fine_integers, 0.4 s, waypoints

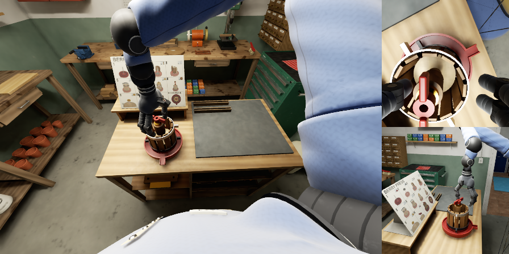R 546 64 1101, 0 0 -100, -80 60 0, 90, tips 0 -57 177, 15 55 178, -15 55 178. Base. Head -10 50. Camera 132 -17 1544, 63 -11 -77, -18 -98 0
54563,6369,110110,-14027,28090,-45,8972,0,-5697,17686,1517,5519,17809,-1517,5532,17778,0,0,0,-1817,8697

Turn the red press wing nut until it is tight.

50342,11078,110009,-15091,27608,112,8990,0,-5693,17693,1517,5545,17812,-1517,5500,17820,-1,-6,1,-1703,8684
